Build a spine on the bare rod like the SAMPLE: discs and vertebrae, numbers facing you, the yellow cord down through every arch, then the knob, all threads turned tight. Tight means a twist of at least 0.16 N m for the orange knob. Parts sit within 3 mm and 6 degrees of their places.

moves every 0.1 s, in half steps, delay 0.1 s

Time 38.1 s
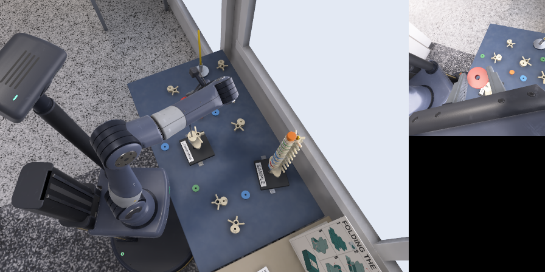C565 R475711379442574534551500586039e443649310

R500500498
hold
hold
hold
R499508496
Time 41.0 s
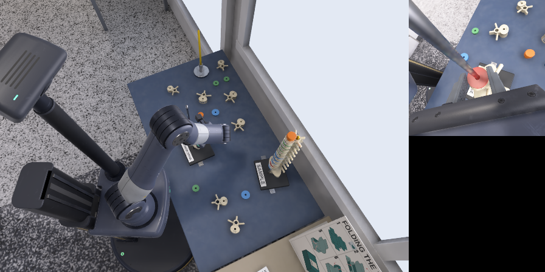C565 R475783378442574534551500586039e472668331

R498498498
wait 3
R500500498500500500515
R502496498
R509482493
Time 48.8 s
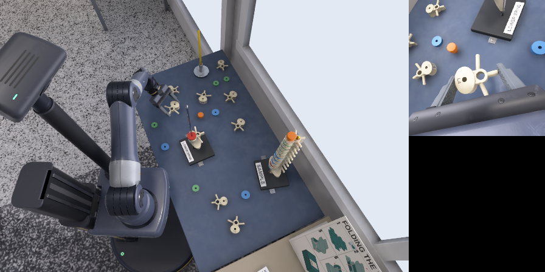C565 R452800424556578472455500411079e421701379

R533398485502440511500
R533398483502438511500
R533400481501438508500
R533402481499440508500
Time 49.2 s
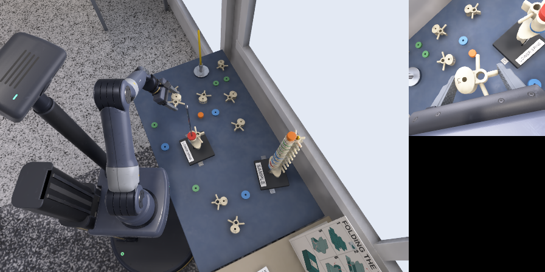C565 R459778421557582500500500400079e424674362

R534402479499438508500
R534404477499438506500
R532406475497438504500
R532408475498438502500
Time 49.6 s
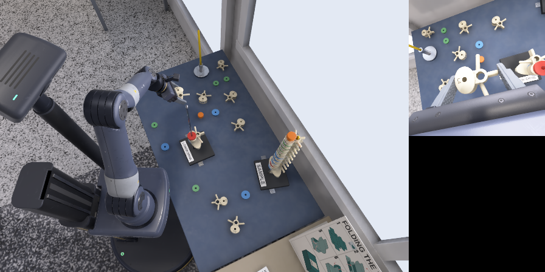C565 R466758417547585524545500411079e429657339

R531408473498438502500
R528414466500438500500
R526418464502440498500
R525424459503442496500
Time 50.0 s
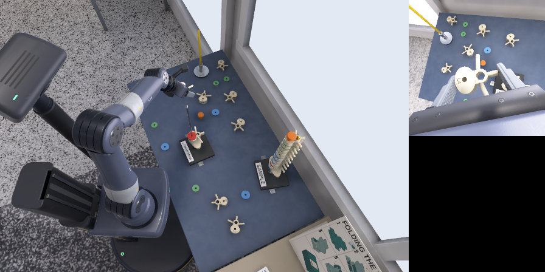C565 R473739411531586542580501440079e431649318

R523430457503442496500
R520432451505440497500
R518430442509438497500
R515434435512436500500
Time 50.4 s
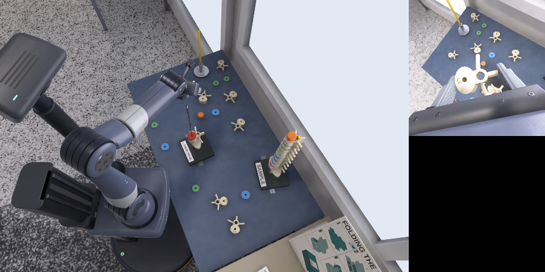C565 R478723401511583554598500479079e428646304

R511440431514436500500
R509450435514442500500
R506462438512450502500
R502478450510460502500
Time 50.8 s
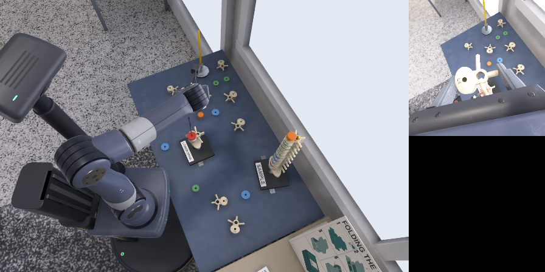C565 R481711387485577562597500523079e426646298

R502496466506474501500
R499504482502486502500
R499504492500494502500
hold
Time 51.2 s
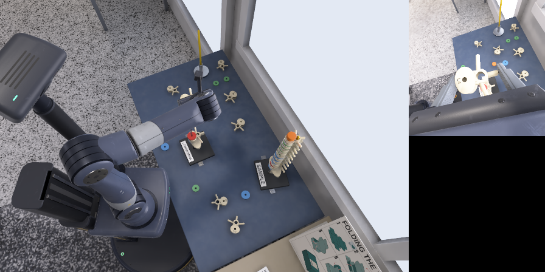C565 R481709381474574562592500539079e428646299

hold
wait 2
R498510500500498500500
R498520500
R498524498
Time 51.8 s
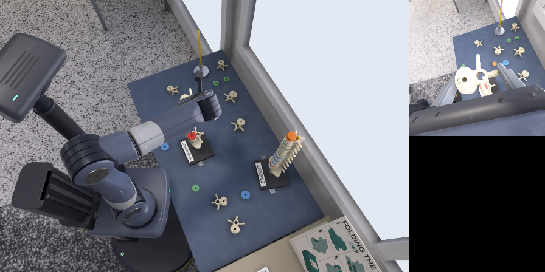C565 R481711381473574561592500540079e429646299

R498528498
R500544498
R500562498
R500574498
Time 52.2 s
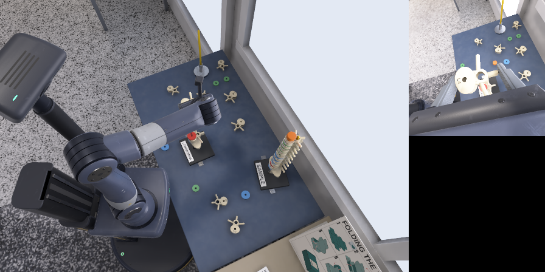C565 R481718381473574561591500540079e431646300

R500582498
R500586498
R500584498
R498584498
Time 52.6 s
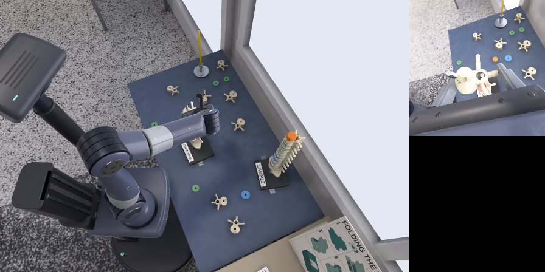C565 R481735381473574561591500540079e437647305

R498584498
R500584498
R501584496
R501584496
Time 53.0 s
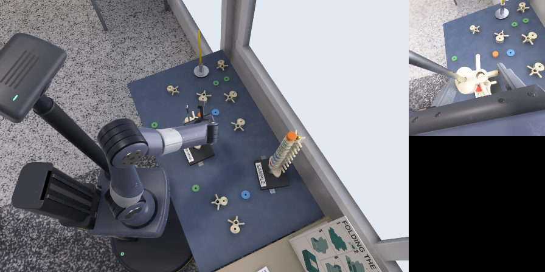C565 R481754381473574561591500540079e448650312

R498582498
R498574498
R498562498
R500544498
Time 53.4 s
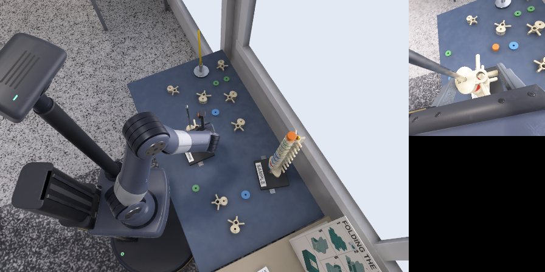C565 R481772381473574561591501540079e459657320

R500530498
R498514498
R498502498
hold
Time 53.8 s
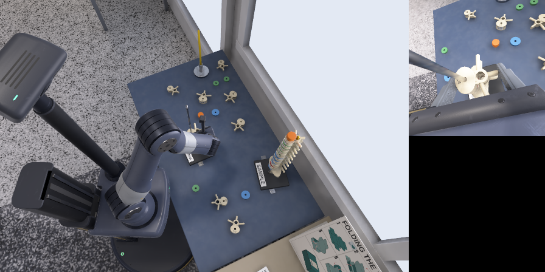C565 R481779381473574561592500540079e465660323

hold
R498500498500500500515
R501496496
R502482488
R506462479498502498500
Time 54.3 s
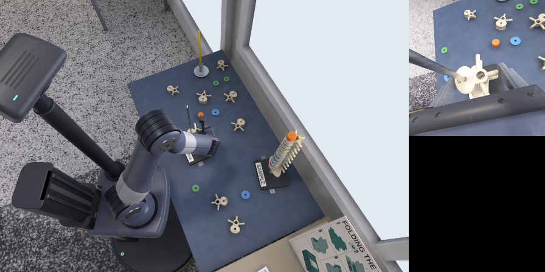C565 R481779381473574561592501540088e465660323

R502450466492516497500
R493446458487532496500
R479460468479546494500
R469480481474554496500
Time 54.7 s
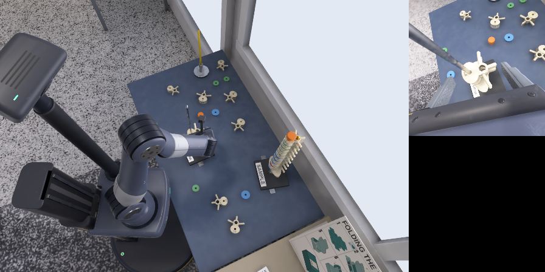C565 R482770375482578560596500529094e453653314

R467494491476552498500
R470500495482548501500
R472502497484544501500
R474504498487540504500
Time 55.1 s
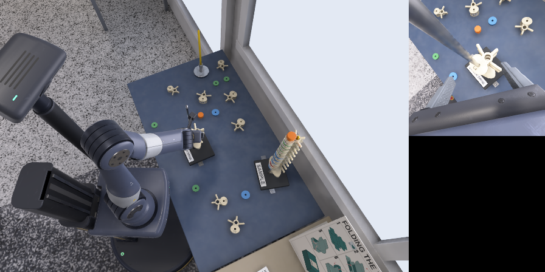C565 R475767372504588548600500491094e437648309

R476506500491538505500
R476508500491538503500
R475508502493538503500
R477512504495540503500
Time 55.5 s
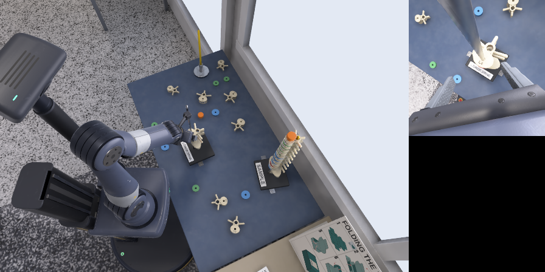C565 R469769372515591538593500463094e432647308

R475514506497540504500
R475516506498540502466
R473520506498540502500
R472520510500542500500
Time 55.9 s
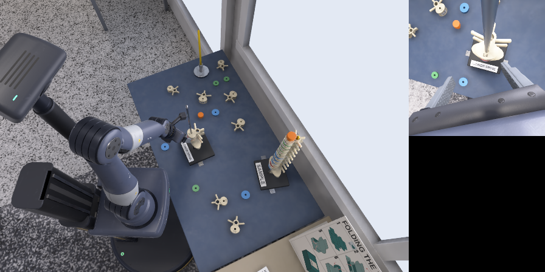C565 R464772374523593529579500438093e431648312

R472524510502544498500
R468528511505548497500
R464534512505554495500
R459542514506558491500
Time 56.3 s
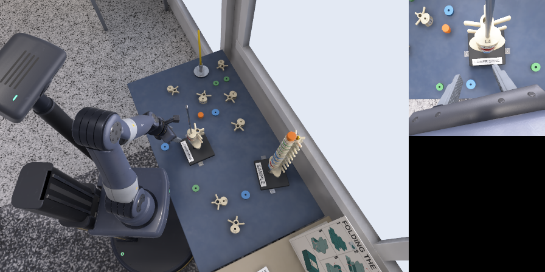C565 R457777376533592521555499417060e429650322

R457548515506562489500
R455552515505564485500
R453554513503564482500
R453556513501562480500
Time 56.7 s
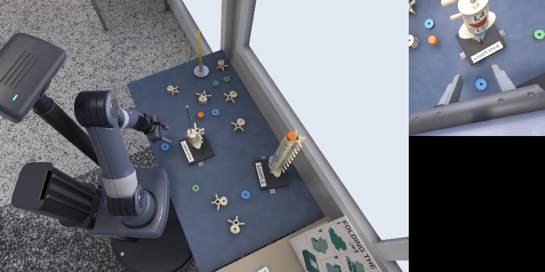C565 R448787380548588505513499401060e422658342

R454560511497562479500
R460558510495558481500
R466556507495550483500
R477548502496536487500
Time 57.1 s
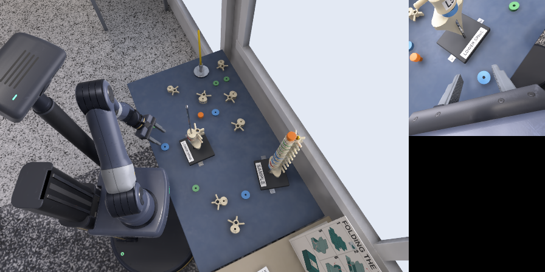C565 R438800382558579480467499405060e411675362

R490538498497522493500
R498522498498510498500
hold
hold
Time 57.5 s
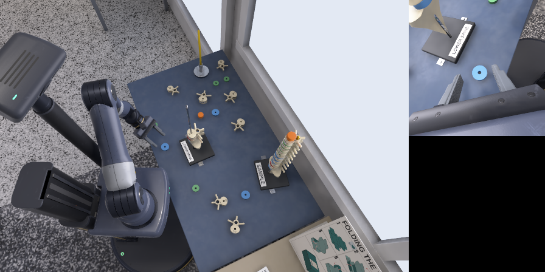C565 R435808383558574466450500414060e408687370

R502500498
hold
hold
R502500500
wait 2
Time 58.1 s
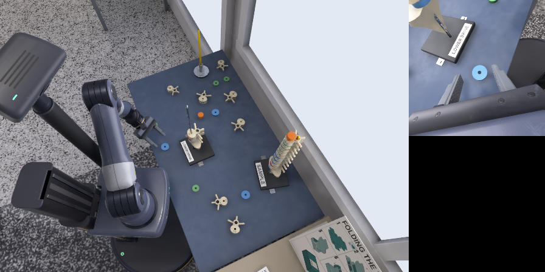C565 R435809383558574466450500413060e408687370

hold
R507512493
R516526488
R521538485
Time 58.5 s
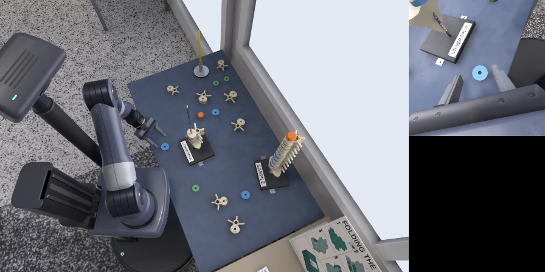C565 R436811382558574466450500413060e409687371

R520542487
R516542488500502500500
R511538492
R507528495
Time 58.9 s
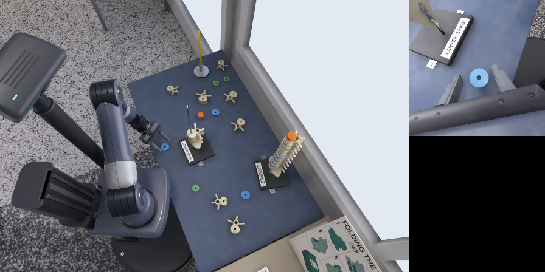C565 R440820380557574465449499414060e411694375

R503520496
hold
hold
hold
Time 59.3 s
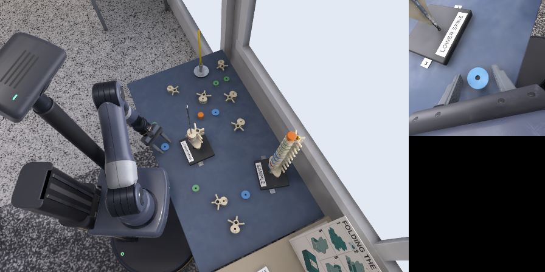C565 R441823380558574466449500414060e411698377

R500500498500500500460
R500500498500500500460
R500500498500500500460
R500500498500500500460
R500500498500500500460
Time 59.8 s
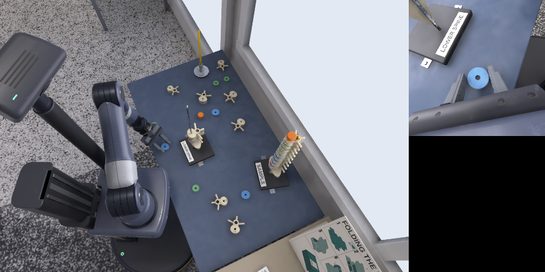C565 R441823380558574466449500414040e411698377

hold
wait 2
R502480498
R504456499
R508426499
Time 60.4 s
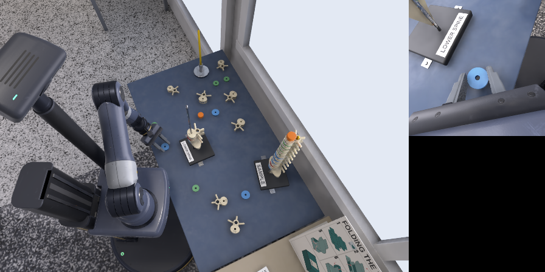C565 R441822380558574466449500414039e411697376

R512402500
R516390499
R518388499
R520388501
